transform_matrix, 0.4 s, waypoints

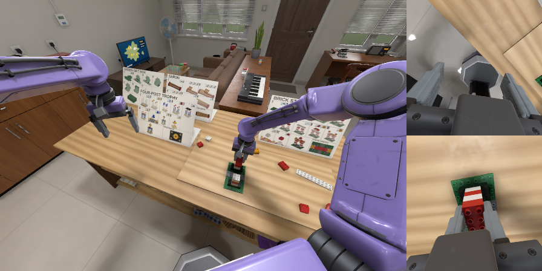R 474 -299 110, 0 0 -100, -53 -85 0, 31. L 560 178 335, 0 0 -100, 0 -100 0, 94. Base. Camera 129 -21 671, 69 -18 -70, -25 -97 0
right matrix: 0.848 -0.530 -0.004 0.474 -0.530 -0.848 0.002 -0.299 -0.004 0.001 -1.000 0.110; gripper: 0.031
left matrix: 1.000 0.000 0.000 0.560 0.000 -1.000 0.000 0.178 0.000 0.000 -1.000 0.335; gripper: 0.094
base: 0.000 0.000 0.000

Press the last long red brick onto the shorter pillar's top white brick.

right matrix: 0.846 -0.532 -0.004 0.474 -0.532 -0.846 0.002 -0.300 -0.004 0.001 -1.000 0.117; gripper: 0.045
